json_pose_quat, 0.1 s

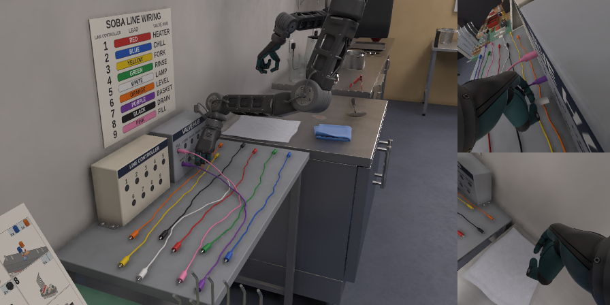R 335 -258 264, -21 1 -98, 98 0 -21, 4, tips 17 33 106, 18 61 108, 6 43 74, -10 40 66. L 498 247 38, 15 -18 -97, -5 -98 18, 0, tips 17 -37 105, 20 -53 107, 6 -45 63, -10 -42 56. Base. Camera 83 1600 672, 21 -90 -39, -97 -23 0
{"right": {"position": [0.335, -0.258, 0.264], "rotation": [0.077, -0.703, -0.704, 0.072], "gripper": 0.004, "thumb": [0.017, 0.033, 0.106], "index": [0.018, 0.061, 0.108], "middle": [0.006, 0.043, 0.074], "ring": [-0.010, 0.040, 0.066]}, "left": {"position": [0.498, 0.247, 0.038], "rotation": [0.092, 0.993, -0.016, 0.078], "gripper": 0.000, "thumb": [0.017, -0.037, 0.105], "index": [0.020, -0.053, 0.107], "middle": [0.006, -0.045, 0.063], "ring": [-0.010, -0.042, 0.056]}, "base": [0.000, 0.000, 0.000]}

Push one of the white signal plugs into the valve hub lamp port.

{"right": {"gripper": 0.005, "thumb": [0.017, 0.032, 0.107], "index": [0.017, 0.061, 0.108], "middle": [0.006, 0.044, 0.074]}, "left": {"position": [0.506, 0.244, 0.040], "thumb": [0.019, -0.048, 0.099], "index": [0.021, -0.042, 0.101], "ring": [-0.010, -0.041, 0.056]}}
